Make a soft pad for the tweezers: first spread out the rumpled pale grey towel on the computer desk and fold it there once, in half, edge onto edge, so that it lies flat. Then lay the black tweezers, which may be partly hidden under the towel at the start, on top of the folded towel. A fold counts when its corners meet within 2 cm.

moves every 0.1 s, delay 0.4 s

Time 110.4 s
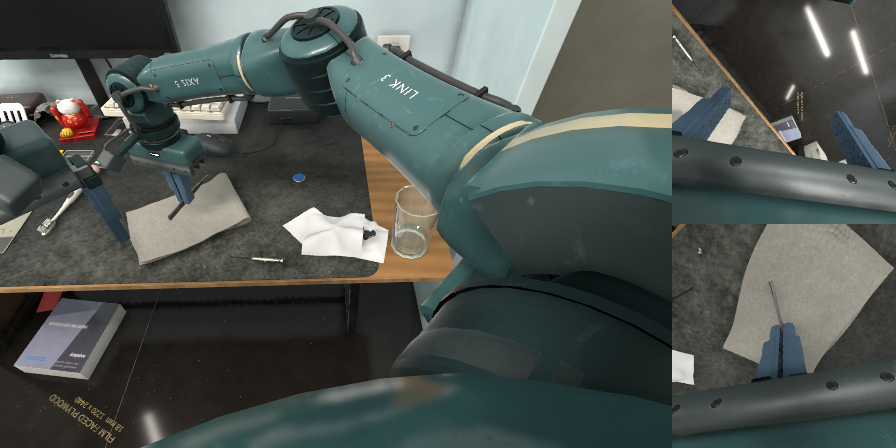C547 R429614371501600499405501532002e498538344 L432570301500600499432500427110e394527238

R500511500
R500506500
R500502500
hold
hold
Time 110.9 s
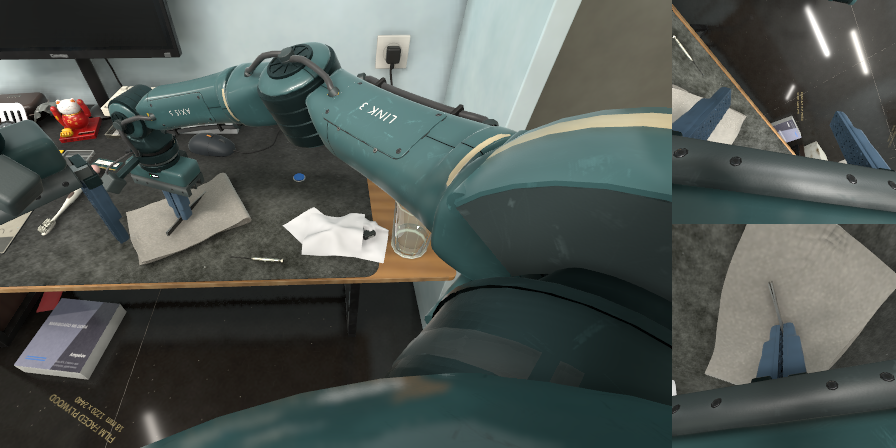C547 R427624371500600500406500533002e492545340 L432570301500600499432500427110e394527238

R500500500500500500527
hold
hold
hold
hold
hold
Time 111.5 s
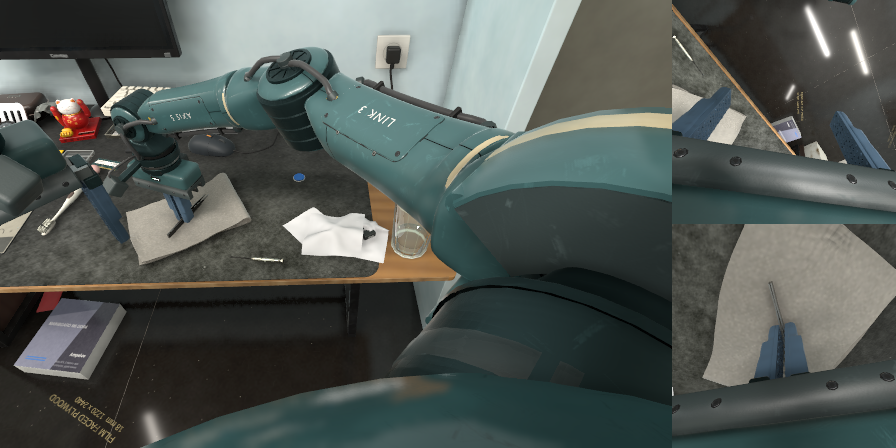C547 R427625371500600500405500533014e492546340 L432570301500600499432500427110e394527238

R500496500
R500490500
R501481500500500500504
R502473498e508478506
R506466495500500500512
R512462489
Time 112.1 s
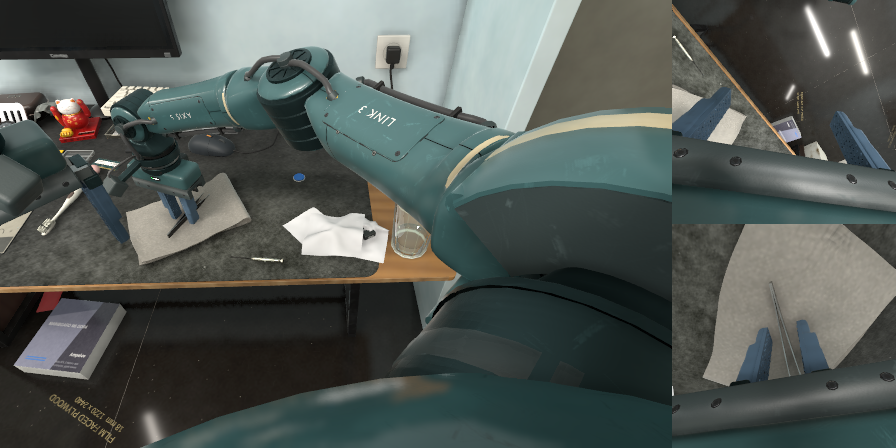C547 R427624371500600500405500533029e492546340 L432570301500600499432500427110e394527238

R517464486500500500506
R517467485
R514475487499500499503
R510482491
R507489494
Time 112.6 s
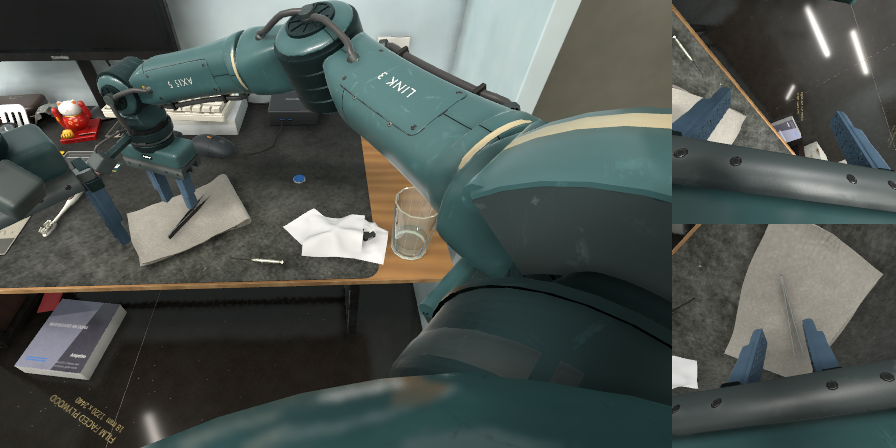C547 R430610368500600501405500533041e498535344 L432571301500600499432500427110e394527238

R503496497500500500500
hold
hold
hold
hold
